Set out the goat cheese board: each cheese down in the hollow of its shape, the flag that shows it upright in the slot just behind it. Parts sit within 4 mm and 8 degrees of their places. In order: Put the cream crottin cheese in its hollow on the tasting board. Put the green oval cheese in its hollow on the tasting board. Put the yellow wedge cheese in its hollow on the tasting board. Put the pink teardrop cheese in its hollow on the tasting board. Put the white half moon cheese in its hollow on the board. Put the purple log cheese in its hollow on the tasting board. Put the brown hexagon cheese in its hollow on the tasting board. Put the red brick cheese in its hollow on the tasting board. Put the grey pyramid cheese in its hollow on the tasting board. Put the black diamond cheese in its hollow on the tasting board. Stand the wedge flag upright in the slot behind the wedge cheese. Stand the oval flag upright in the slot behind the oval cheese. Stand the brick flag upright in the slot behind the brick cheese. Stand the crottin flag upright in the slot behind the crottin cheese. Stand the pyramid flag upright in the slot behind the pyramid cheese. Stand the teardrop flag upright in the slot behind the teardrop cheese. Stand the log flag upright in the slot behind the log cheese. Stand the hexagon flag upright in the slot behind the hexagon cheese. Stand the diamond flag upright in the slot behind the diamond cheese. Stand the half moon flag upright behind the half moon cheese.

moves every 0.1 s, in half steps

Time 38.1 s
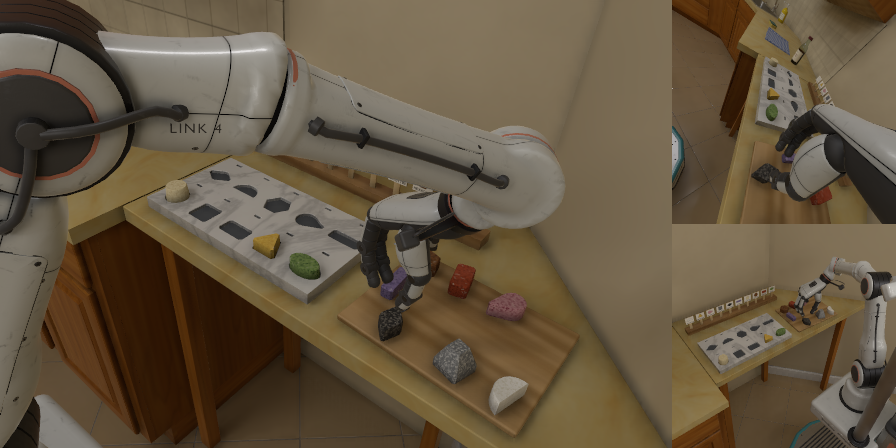C536 R525631387500600502451498587037t521537676i534595677m509596678r486557593l470555585e454536324

R583500429498496499500
R583500429498496499500
R583502429498494499500
R583502431
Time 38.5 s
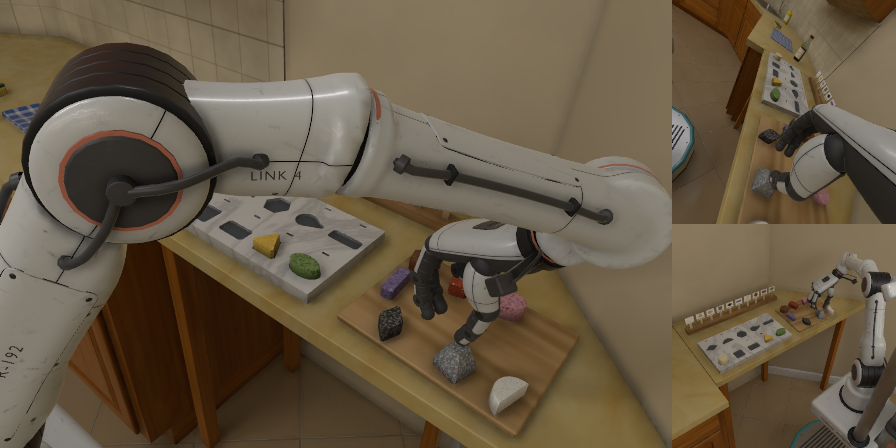C536 R544631371500600501448499585037t521537676i534595677m509596678r486557593l470555585e467543321

R583504431498496499500
R578512432498494499500
R567522441
R542532462498498499500
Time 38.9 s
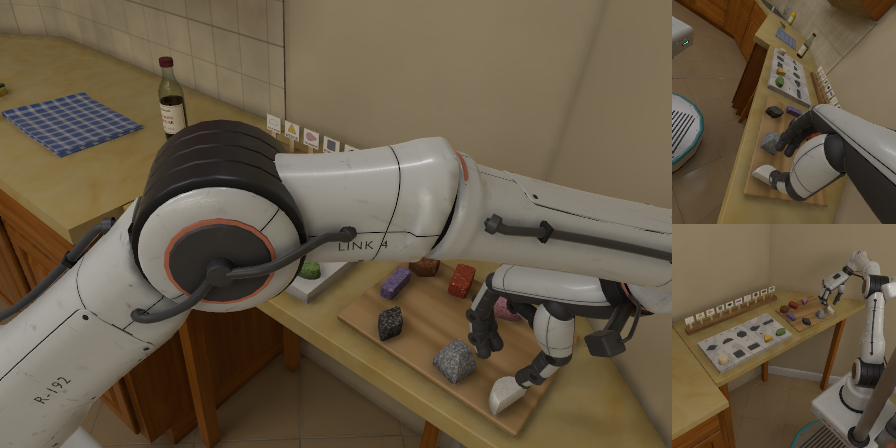C536 R560635358500600501445499584037t521537676i534595677m509596678r486557593l470555585e481553318

R517536485
R501522498
hold
R496498499
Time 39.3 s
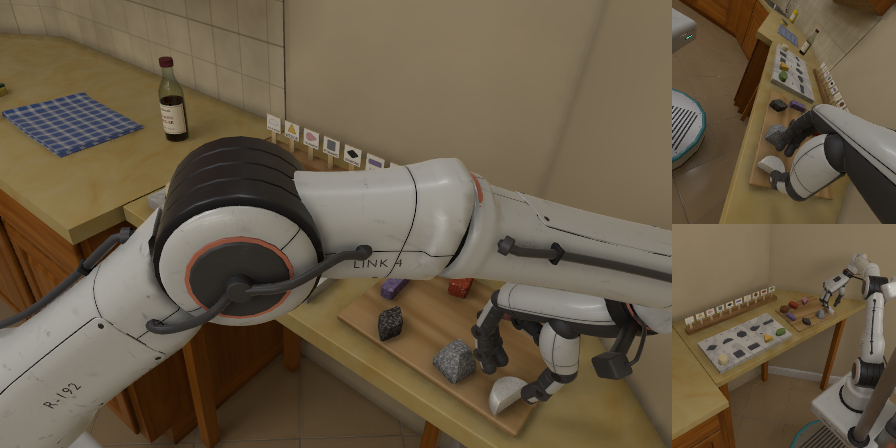C536 R561639357500600500445500583037t521537676i534595677m509596678r486557593l470555585e483556318

hold
R498502500
R498514500502498500500
R496528501t500502500i500499500m500498500
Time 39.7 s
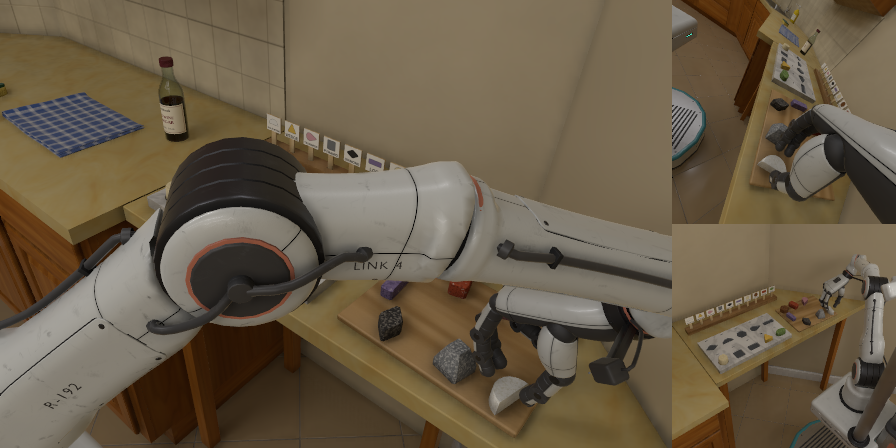C536 R561641357501600501444500583037t521537676i534595677m509596678r486557593l470555585e484556318

R496528499t500504500i500497500m500495500
R498520499
R498508499t500504500i500497500m500495500
Rt500503500i500497500m500495500
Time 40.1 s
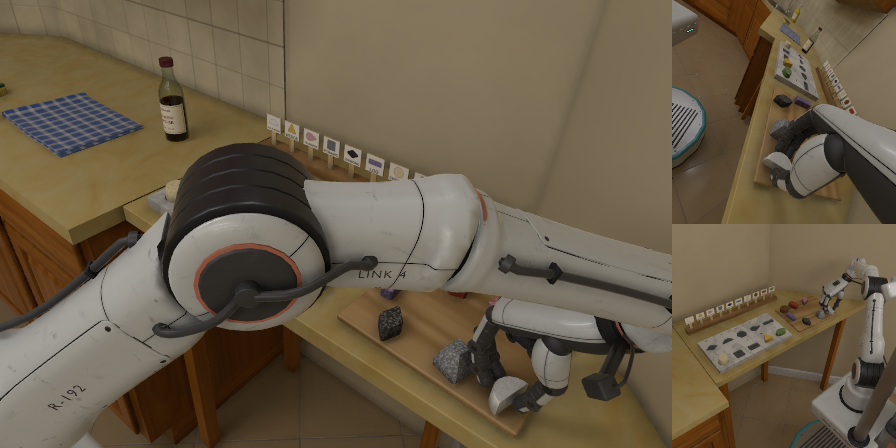C536 R561646357500600501444500583028t522542676i534592677m509590678r486557593l470555585e485557318

Rt500503500m500495500
R498498500t500503500i500497500m500495500
Rt500498500i500497500m500501500
Ri500497501m500501500
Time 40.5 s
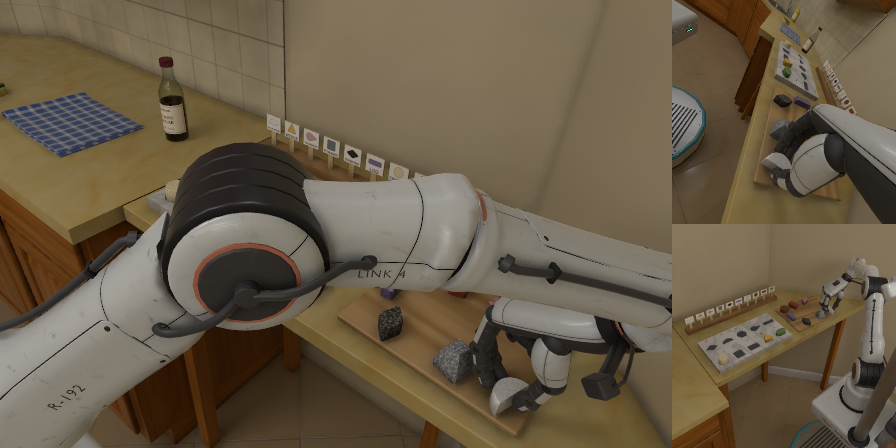C536 R561645357501600501444500583025t522542677i534588678m509588678r486557593l470555585e485557318

R498496499i500497501
R498484499t500501500i500501500m500499500
R496468501t500506499i500499499m500497499r500500499l501500499
R487446512500508500500t500508499i500498499m500496499r500500496l501501496
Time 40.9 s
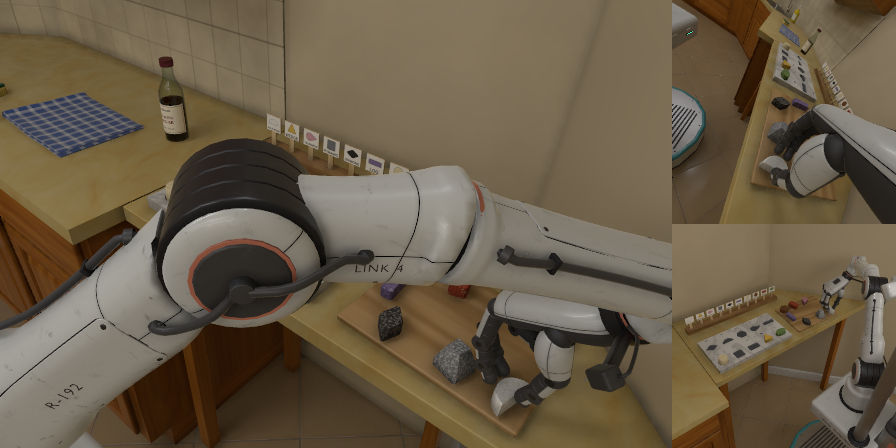C536 R561641358501600501445500583022t522544676i534587678m509586678r486557593l470555584e484557318

R474432527500516500500
R457440548500518500500m500498499r500500496l501501496
R440458565500520500500t500500501i500497501m500497501r500500504l500499503
R432476573500522500500t500501501i500497501m500497501
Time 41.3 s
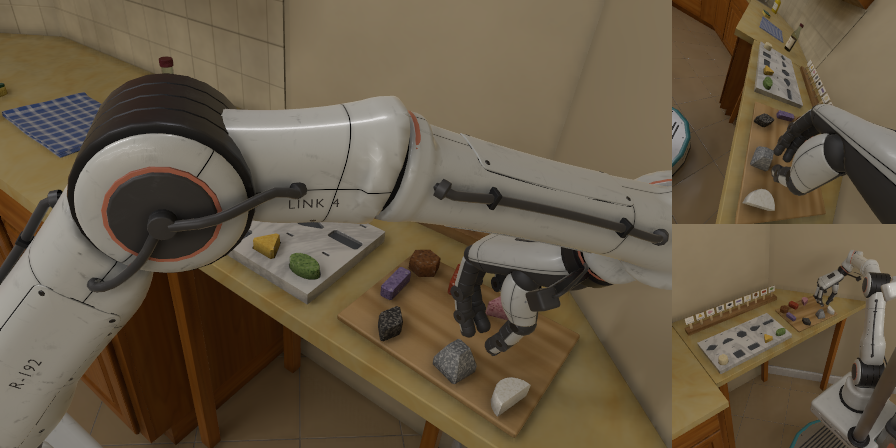C536 R551630369501600501458500591014t522548676i534584678m509583678r486557591l470556582e473547320

R429486578500522500500t500502501i500496500m500497501
R428492581500522500500t500504501i500494500m500495500
R429496578502522500500t500504500i500494500m500495500
R429498578504520499500t500505500i500494500m500495500
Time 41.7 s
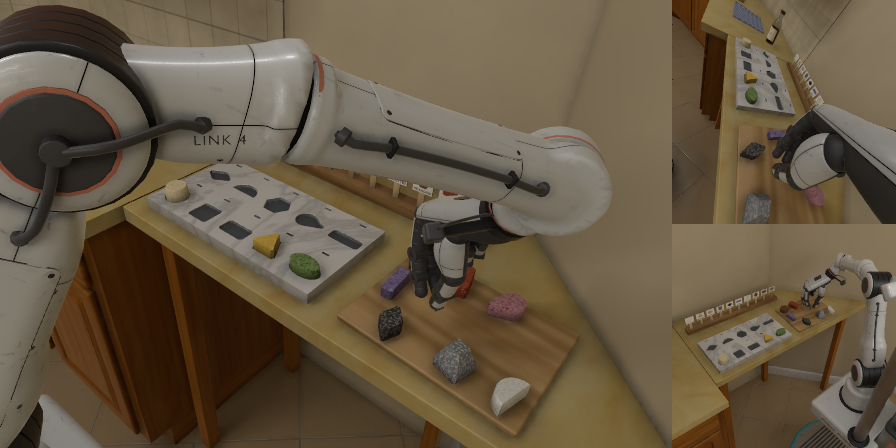C536 R536629387500600500474500597005t522552677i534578679m509577678r486557594l470555584e458538322

R431498578502520500500t500506500i500495500m500495500
R429498578502522500500
R429498578502522500500t500505500
R429498578501522498500t500503499i499497499m500498499r500500499
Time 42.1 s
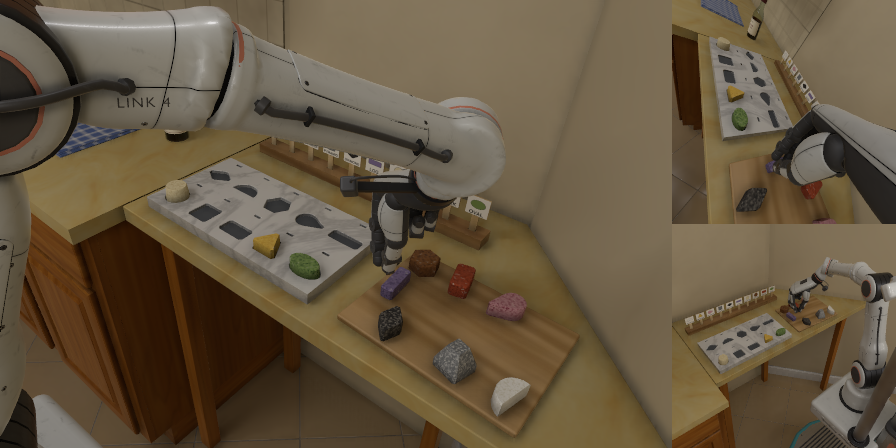C536 R521629404500600499490501600000t522557677i534574679m509573678r486557594l470555584e446533324

R430500580503522497500t500506498i499497499m500497499r500500496l500501497
R431500578504522499500t500504498m500498499l501501496
R429498578502522500500t500503499r500500496
R429498578502520500500r500501496l501501497
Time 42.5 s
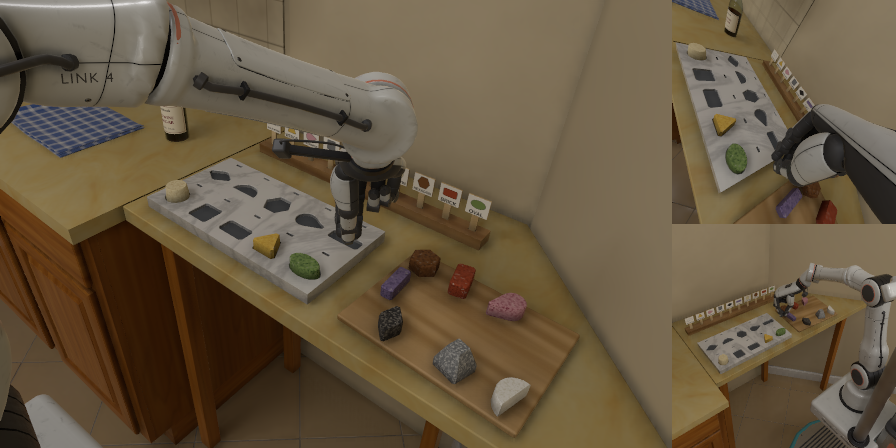C536 R506629422500600500507500600000t522558676i533573678m509573678r486557590l470556581e437531324

R430498580504520499500l500501498
R432500580504522499500r499501497
R431498578501522498500l500500499
R431498578501522498500
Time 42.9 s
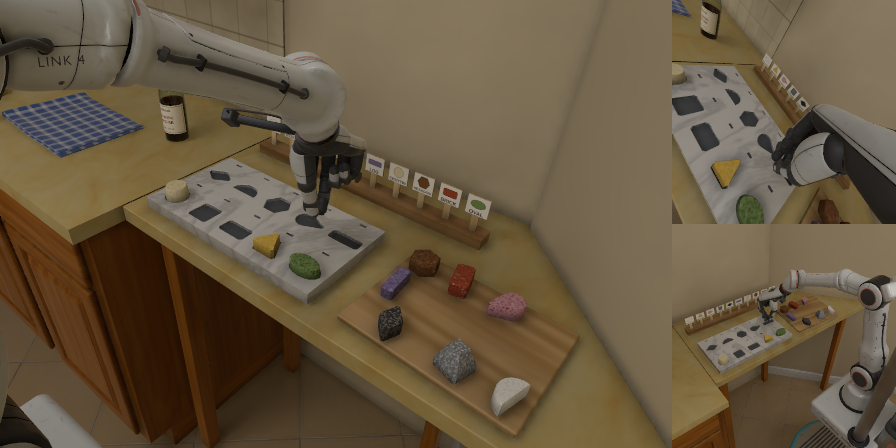C536 R491629439500600500524500597000t522558676i533573678m509572678r486558587l470557578e432530326

R432498580502520500500
R432498580502520500500
R432500580502522500500
R430498580504522499500
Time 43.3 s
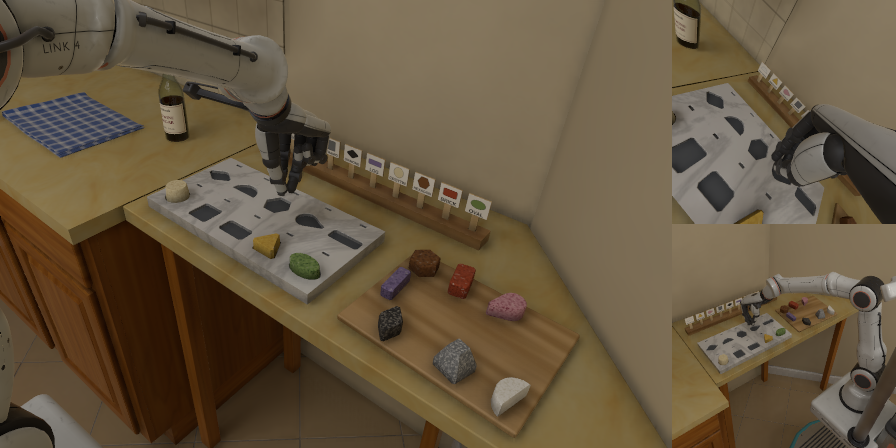C536 R476629457500600500540500592000t522558676i533573678m509572678r486558586l469557578e430532333

R431500578504522499500
R431504576502522500500
R435512575502522500500
R441528567502520500500
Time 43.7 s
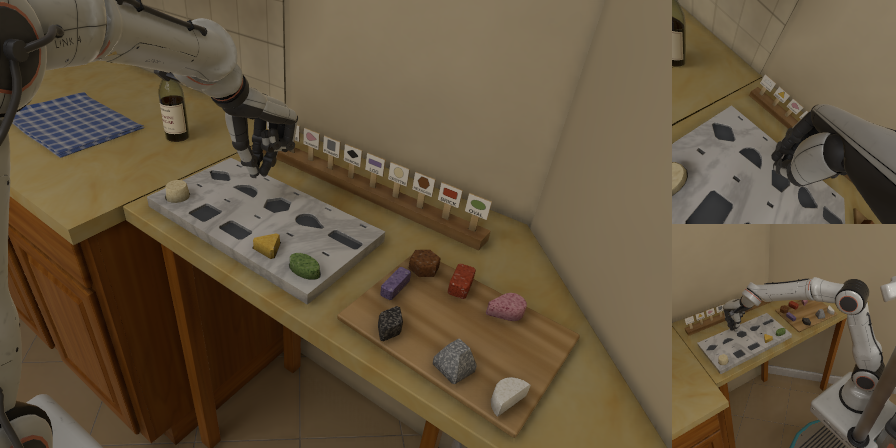C536 R461631475501600500554499584000t522558676i533573678m509572678r486558586l469557578e427536345

R452542554502518500500
R469544533502514500500
R488534511502510500500
R498518500
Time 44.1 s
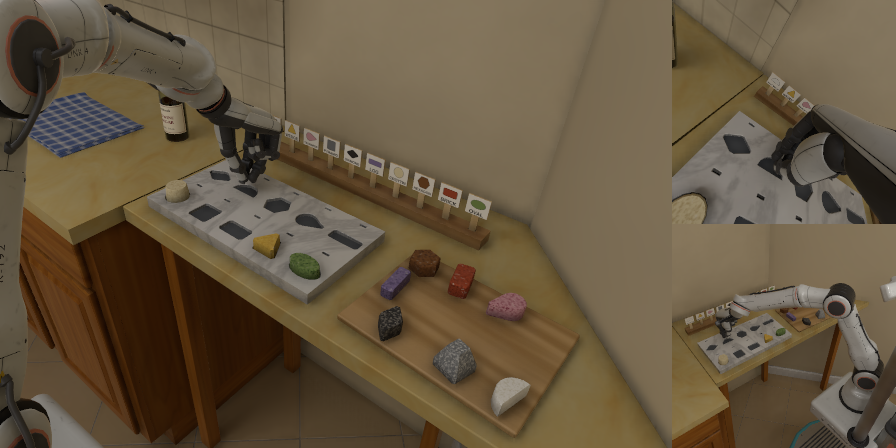C536 R455640481501600500562499578000t522558676i533573678m509572678r486558586l469557578e425541355

hold
hold
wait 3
R503496495
hold
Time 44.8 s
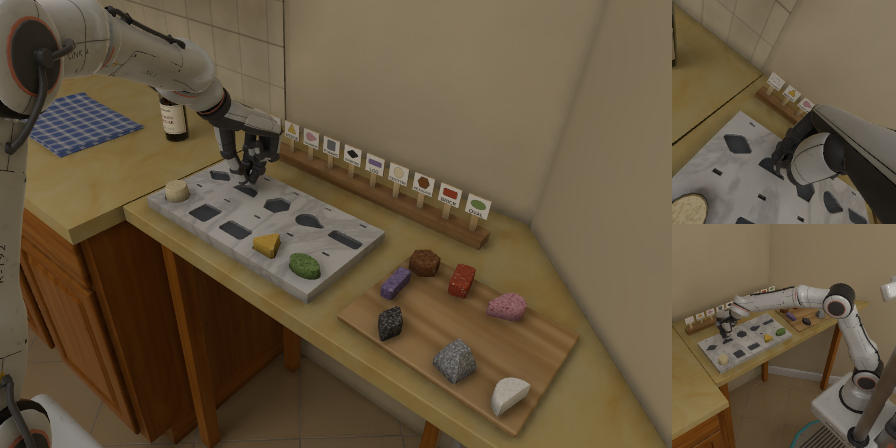C536 R455640481501600501562499578000t522558676i533573678m509572678r486558586l469557578e425541355

hold
hold
hold
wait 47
R505500497503496512500
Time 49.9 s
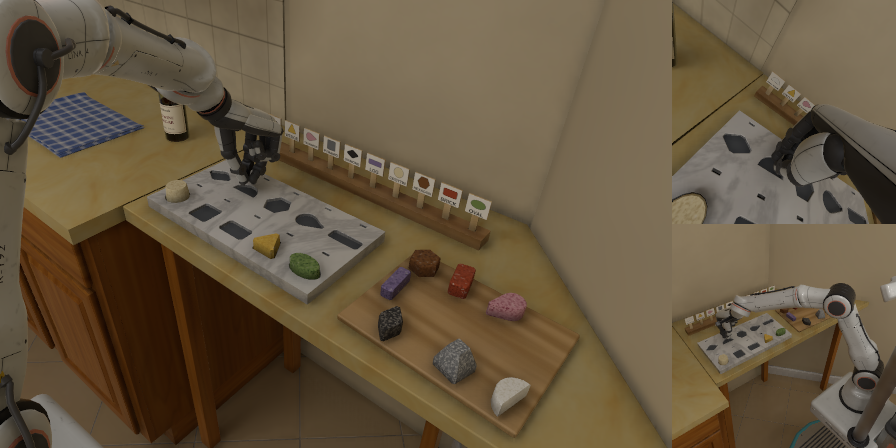C536 R455640481501600501562499578000t522558676i533573678m509572678r486558586l469557578e425541355

R512500497504492524500
R518500497505490528500
R516500500505490528500
R514500498505492528500
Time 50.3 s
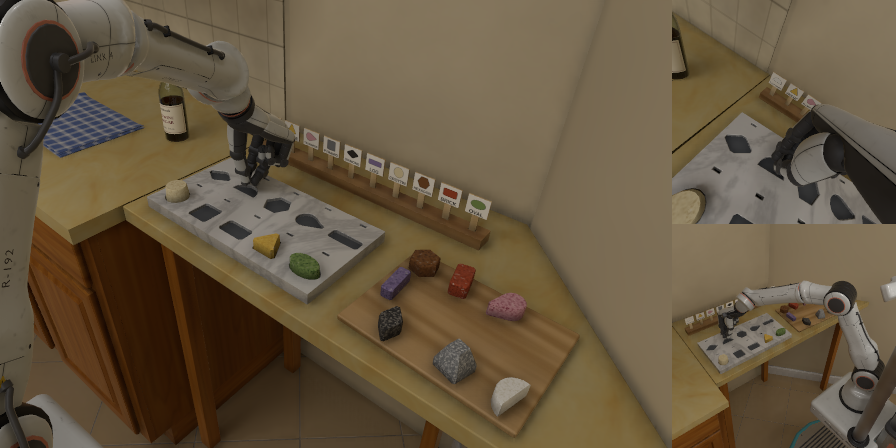C536 R457641481482598503556508583000t522558676i533573678m509572678r486558586l469557578e431541355

R514500498505492528500
R516500500505490528500
R515496500503492526500
R508474500502494516500
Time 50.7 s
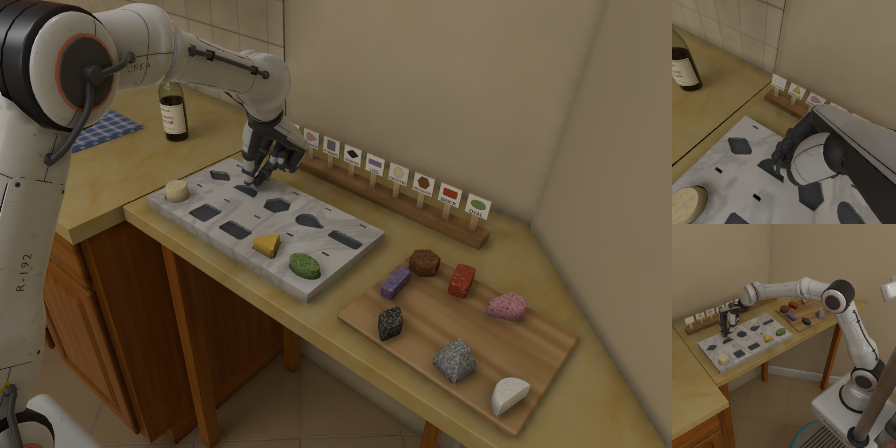C536 R459641482464593503548516586000t522558676i533573678m509572678r486558586l469557578e437544357

R501456498501498506500
R501470496
R501500498
R501512498
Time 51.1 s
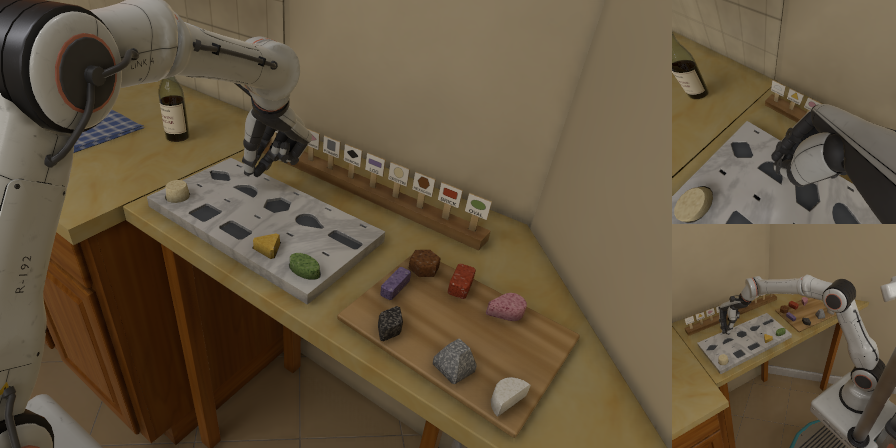C536 R459636482461592503547516587000t522558676i533573678m509572678r486558586l469557578e437543356

hold
hold
R500498498
hold
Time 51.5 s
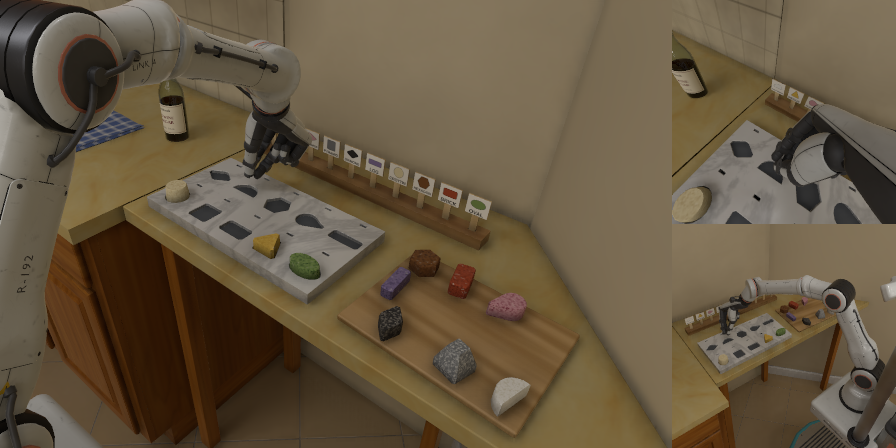C536 R459637482461592503547516587000t522558676i533573678m509572678r486558586l469557578e437544356

hold
hold
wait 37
R501480498
R501462498
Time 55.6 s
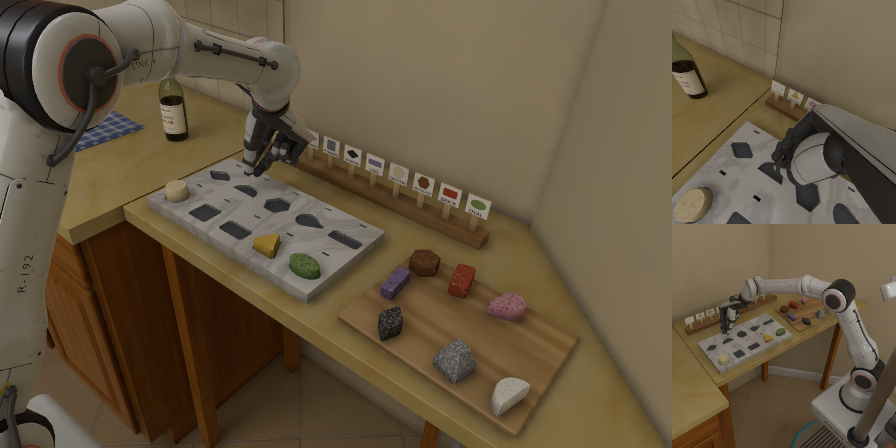C536 R459634482461592503547516587000t522558676i533573678m509572678r486558586l469557578e437543356

R501454498
R500458498
R500474498
hold
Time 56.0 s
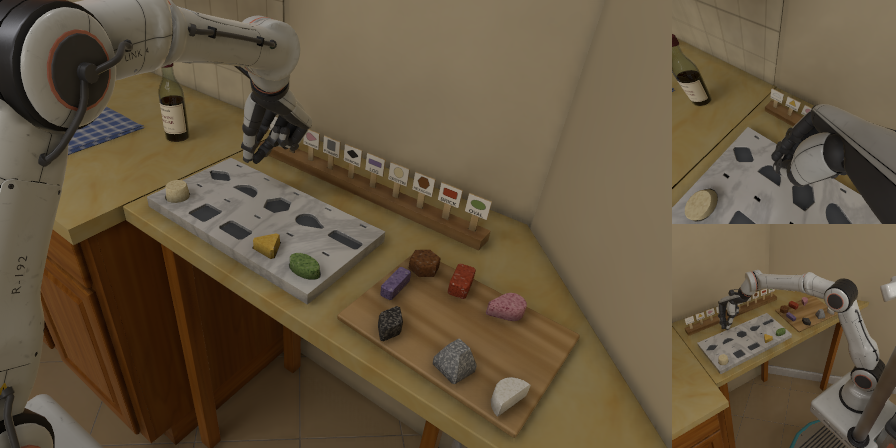C536 R459627482461592503547516587000t522558676i533573678m509572678r486558586l469557578e436542354

R501498498
hold
hold
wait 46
R506500499500494506500
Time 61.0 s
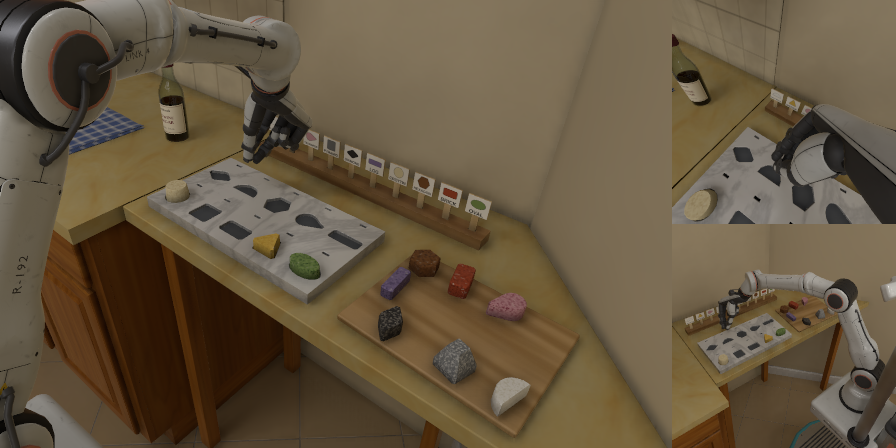C536 R459627482461592503547516587000t522558676i533573678m509572678r486558586l469557578e437542354

R511502503499488511500
R514504505497484513500
R511498503497486513500
R506472500498492509500
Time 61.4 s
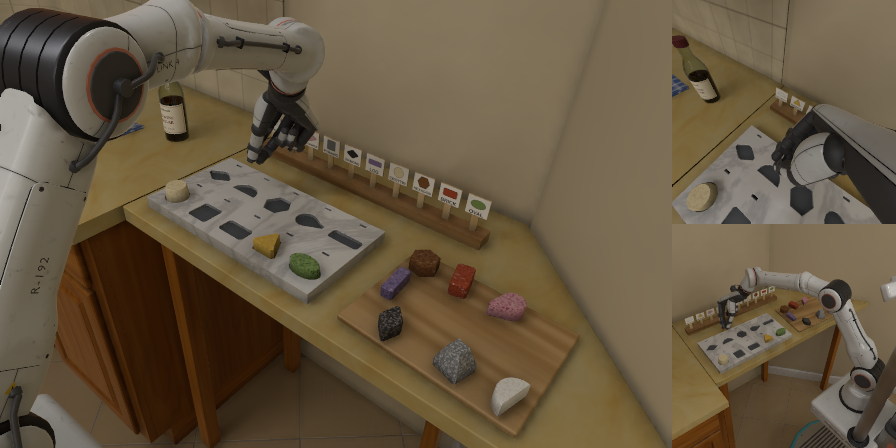C536 R461628483454589497536522591000t522558676i533573678m509572678r486558586l469557578e442547360

R502450500
hold
R501496498
R500510498
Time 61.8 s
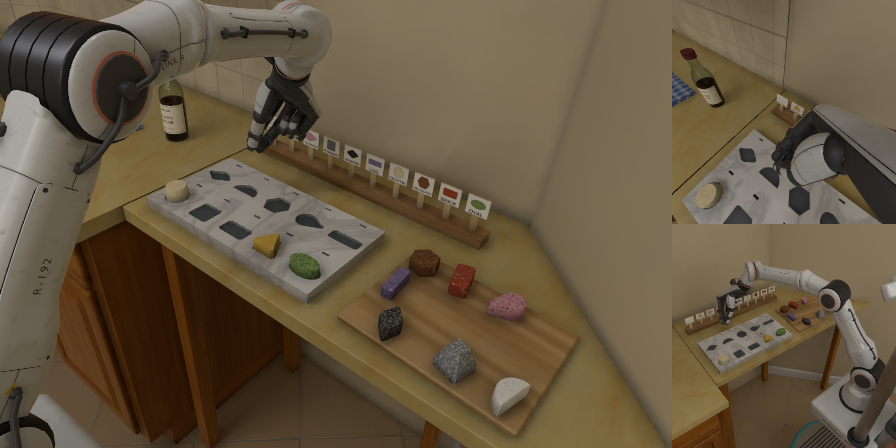C536 R461622483453588496535523591000t522558676i533573678m509572678r486558586l469557578e442547360

R499506496
R501500496
hold
hold
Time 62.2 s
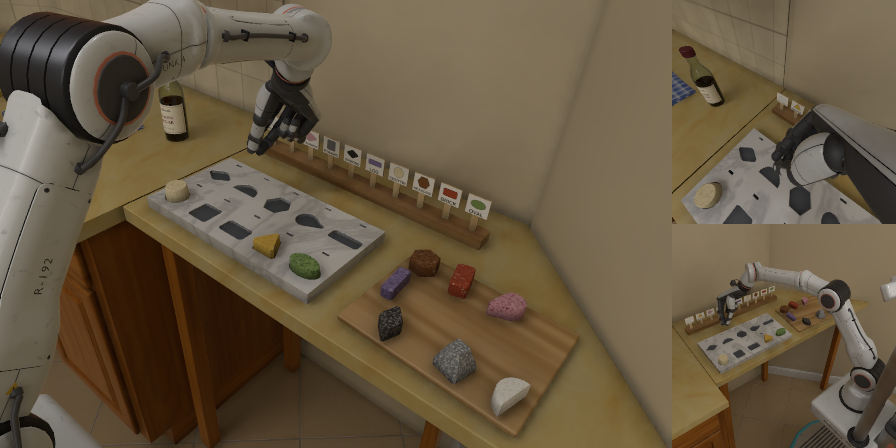C536 R461623483452588496535523591000t522558676i533573678m509572678r486558586l469557578e442548360

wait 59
Rt500501500i500501500m500502500r500500501
Rt500492500i502513502m500511500r500500503l500500502
Rt500483500i501518500m500515500l501498504
Rt500481500i500520501m500520500r500500503l501498504
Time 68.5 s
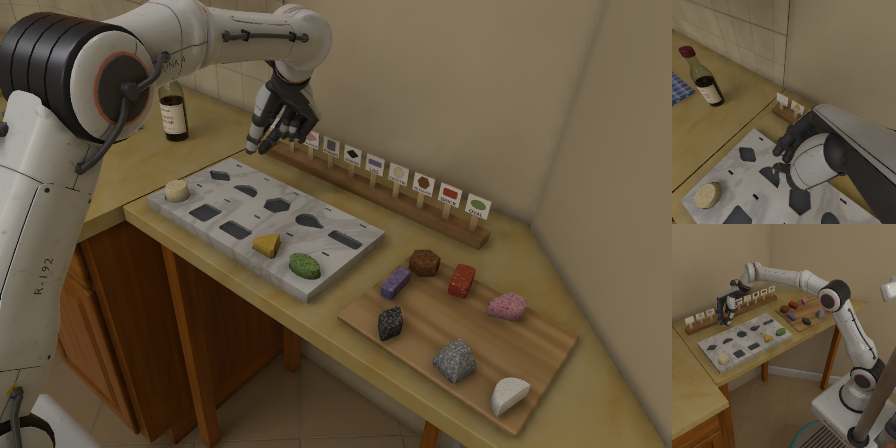C536 R461623483452588496535523591016t522547677i534586679m509584678r486558589l470556581e442548360

Ri499513499r500500503l501498504
Ri499506499r500500503l500500503
Rr500500503
hold
hold
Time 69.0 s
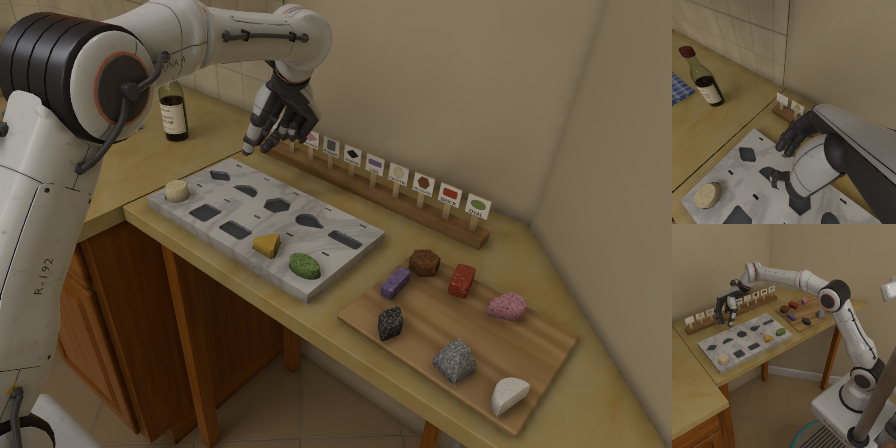C536 R461623483452588496535523591036t522538677i533595678m509595678r486558593l469555585e442548360

Rt500499500i500501500
R506490492500502498500t500494500i500506500m500506500
R516480483501506498500t500488500i500512500m500512500
R537478468501510496500t500484500i500516500m500516500
R561484447500516492500
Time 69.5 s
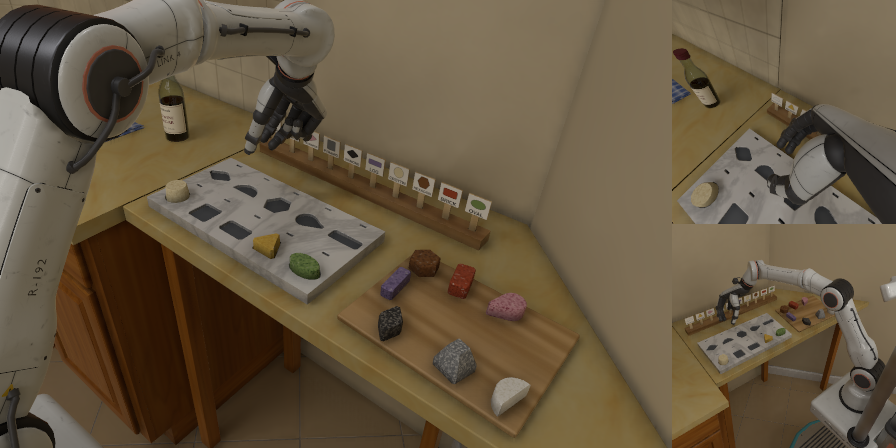C536 R466620480454589499539522589057t522527677i533606678m509606678r486558593l469555585e442545357

R576490435499520490500
R581494431499520490500
R583498431499520490500
R583498431499522490500
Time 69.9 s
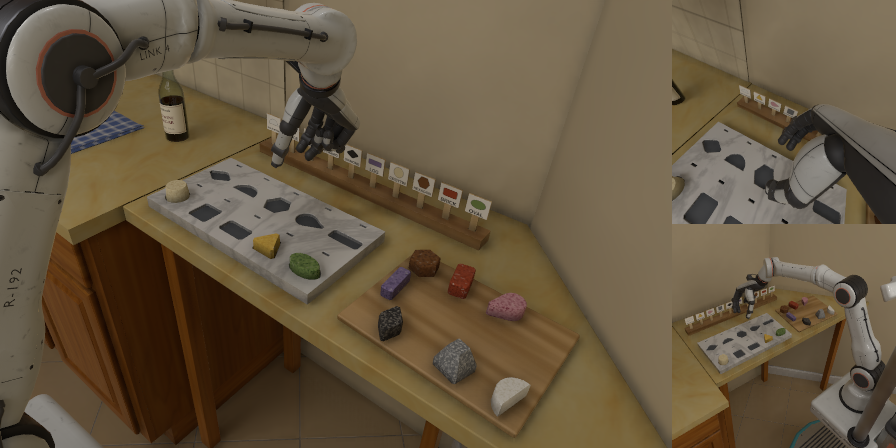C536 R484619466461592506554518582070t522521677i533612678m509612678r486558593l469555585e441539345

R581498431497522488500
R583498431495520489500
R583498431495520489500
R583498431495522489500
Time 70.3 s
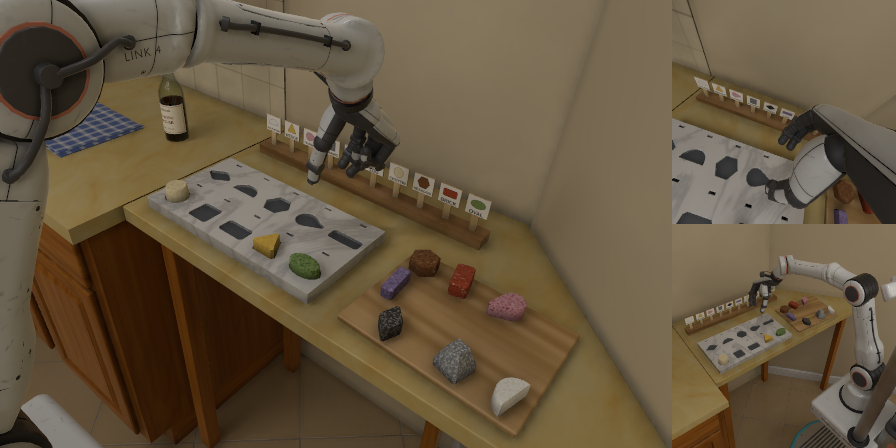C536 R503620451469595510568515572070t522521677i533612678m509612678r486558593l469555585e441535338

R582496433495522489500
R582498433495520489500
R584498433495520489500
R580498434493520489500
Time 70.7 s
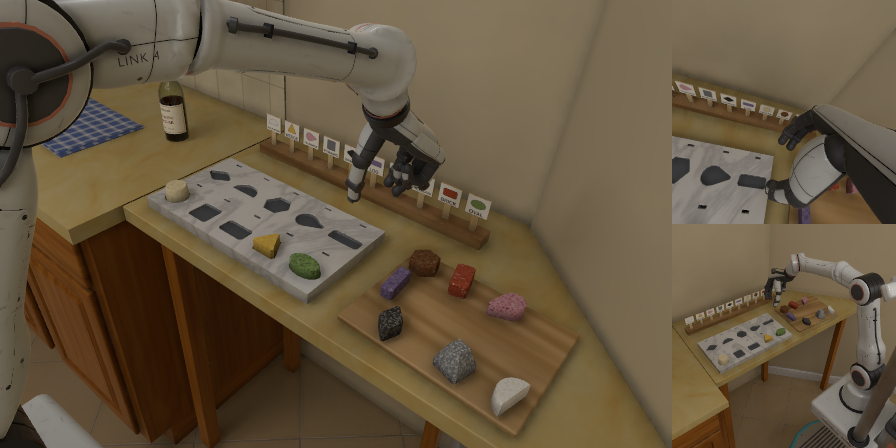C536 R522619437478597512580511559070t522521677i533612678m509612678r486558593l469555585e442534333

R580500434493522489500
R582498433493522489500
R582498433493522489500
R584500433493522489500
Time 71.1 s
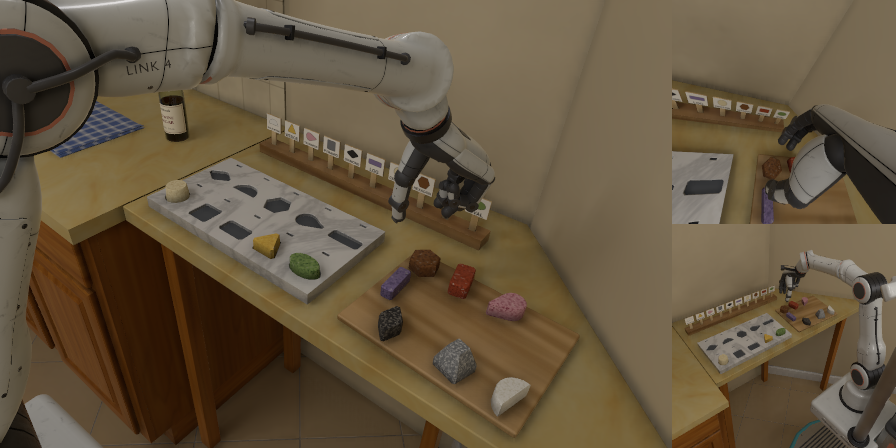C536 R540619422486598511589507544070t522521677i533612678m509612678r486558593l469555585e444534331

R582504435491520490500
R582508435491520490500
R579518438491522490500
R577530439491522490500
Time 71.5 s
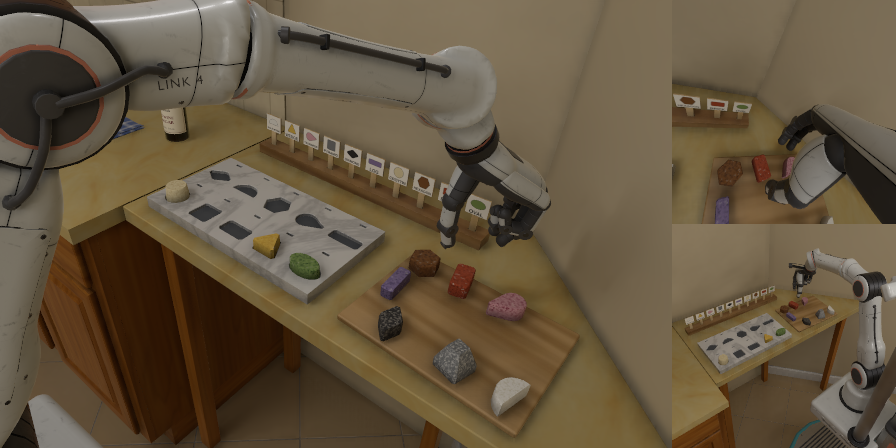C536 R559622408494600507596504529070t522521677i533612678m509612678r486558593l469555585e450536331

R567546448492520492500
R555566457492520492500
R536568472492518492500
R513554488494512493500
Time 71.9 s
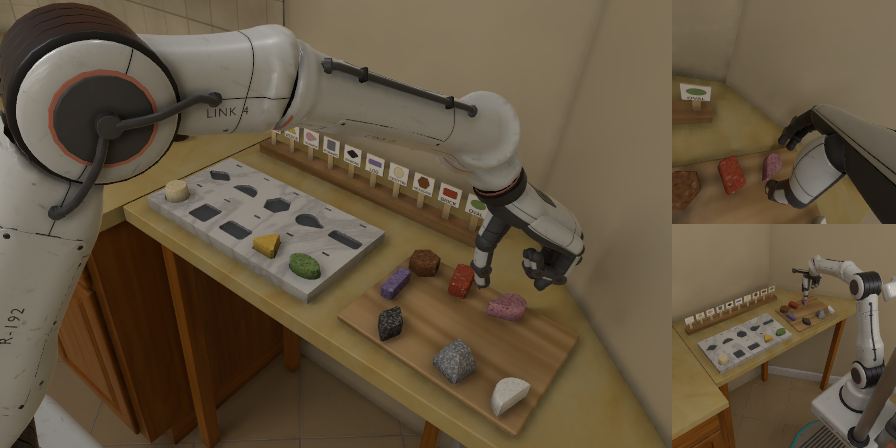C536 R572634398499600503599501514070t522521677i533612678m509612678r486558593l469555585e457540334

R501532498495508495500
R498512500
hold
hold
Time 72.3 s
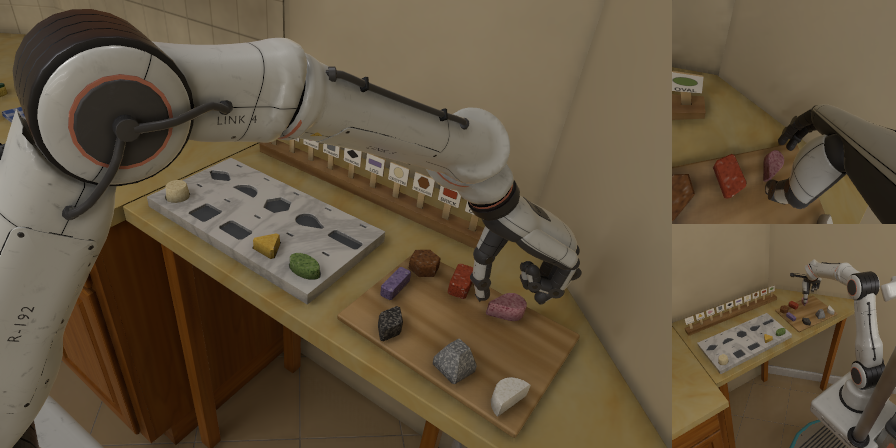C536 R572639398501600500599499511070t522521677i533612678m509612678r486558593l469555585e458541335

hold
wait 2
R496498501
hold
hold
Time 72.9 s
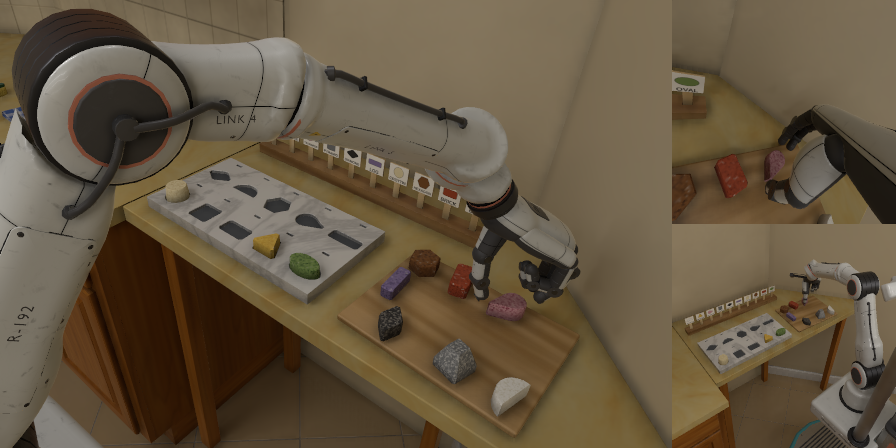C536 R572639398501600500599499511070t522521677i533612678m509612678r486558593l469555585e458541335

R500502498
R500516498500498500500
R498528499500496500500t500505500i500498500m500498500
R498530499t500507500i500495500m500495500
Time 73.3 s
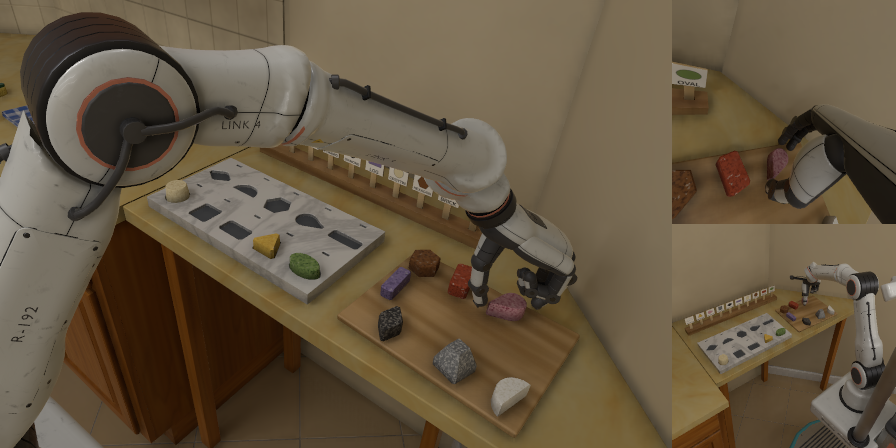C536 R572643398501600500599499512067t522523677i533611678m509611678r486558593l469555585e459542336

R498522499
R500510498t500504500i500495500m500495500
R500500498502500500500t500503500i500496500m500495500
Rt500503500i500496500
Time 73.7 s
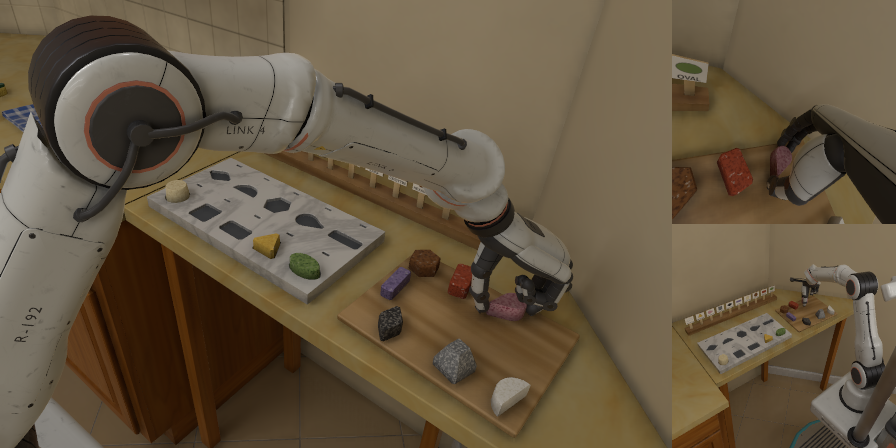C536 R572645398501600501599499513057t522528677i533606678m509606678r486558593l469555585e460542336

Rt500498500i500496500m500501500
Rt500501500i501500500m500499500
Rt500506499i500499500m500498499r500500499l501500498
Rt500511499i500498500m500495499r500500496l501501496
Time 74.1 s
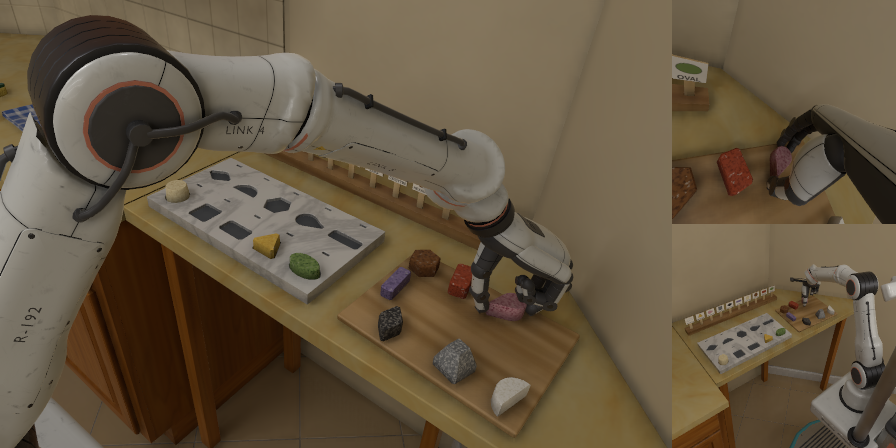C536 R572645398501600501599499512056t522528677i534605678m509605678r486558593l470555584e460542336

Rt500511498i499496499
Ri499495499m500494499r500500496l501501496
Ri499494499r500500496l501501496
Rt501509499r500501496
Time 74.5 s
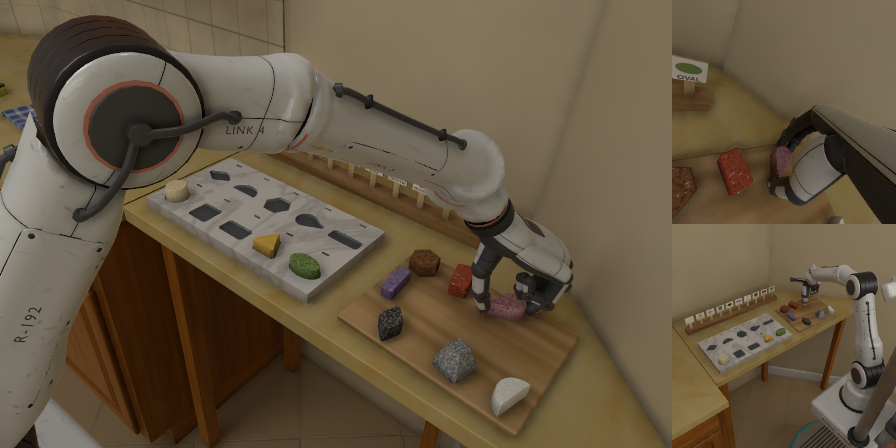C536 R572645398501600501599499512054t521529676i534604678m509605678r486558587l470557578e460542336

Rt501510499r500501496l500501497
Rr500501496l500501497
R498494500
R498482500r500501496l500501497
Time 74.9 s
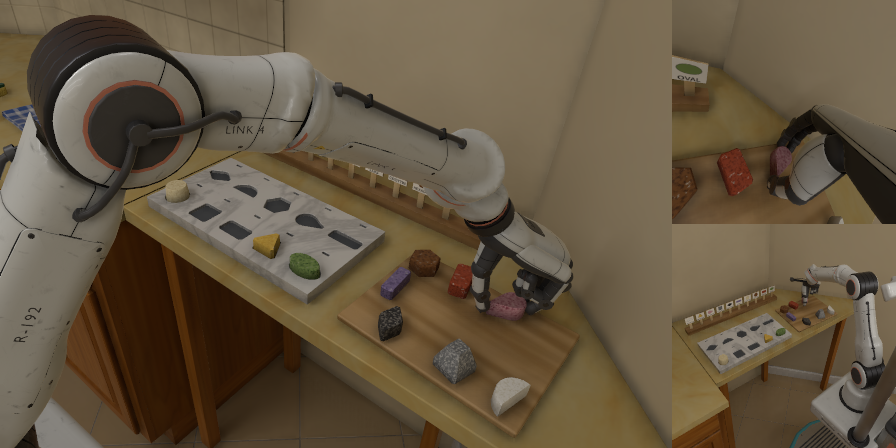C536 R572645398501600501599499512054t522529677i534604678m509604678r486559583l470558575e460542336

R496468501500496500500
R487458505500484500500
R478460512500474500500r499502498l500501498
R484474508500480500500
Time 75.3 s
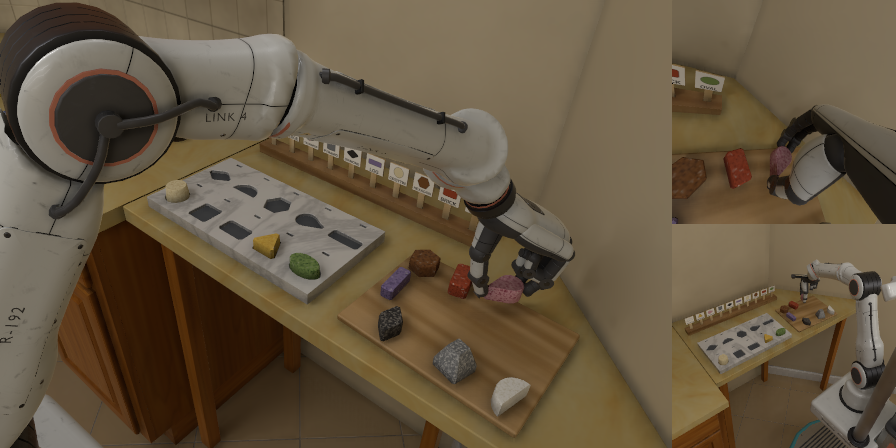C536 R569637400501600501597499525054t522529677i534604678m509604678r486560580l469559572e456540334

R492492502
hold
hold
R487486505502488500500
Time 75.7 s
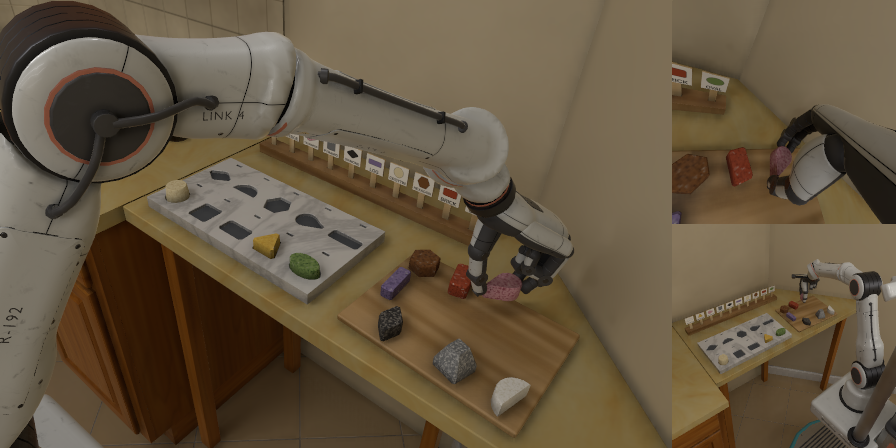C536 R569637400501600501596499527054t522529677i534604678m509604678r486561579l469560572e456540333

R475478515502476500500
R462480522500468500500
R454490528500464502500
R451492533500462502500
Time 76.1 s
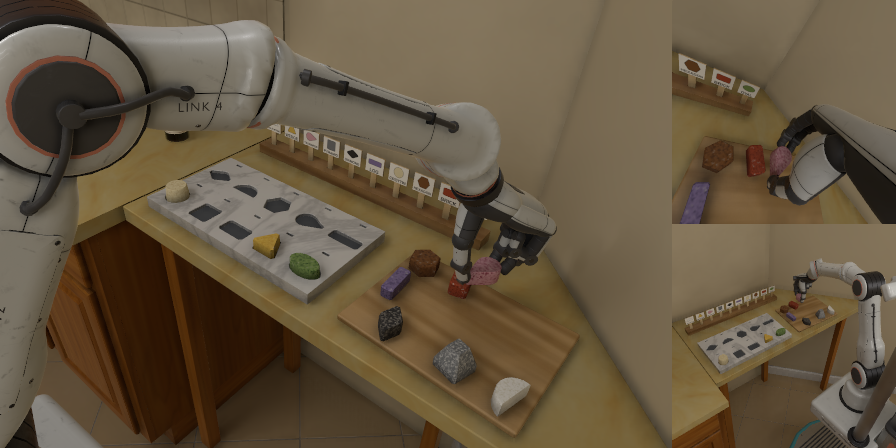C536 R560633406501600501586499550054t522529677i534604678m509604678r486561579l469560572e452537331

R450496531500462500500
R450498531502464500500
R450498531502464501500
R450498531503462503500
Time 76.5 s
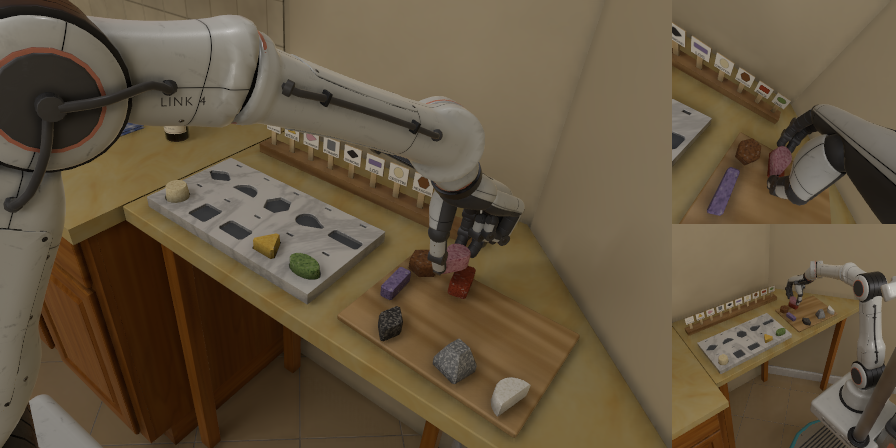C536 R550633413501600500569499573054t522529677i534604678m509604678r486561579l469560572e450536330

R450498531502462501500
R450498531500462502500
R448498532500462502500
R448498532502462501500
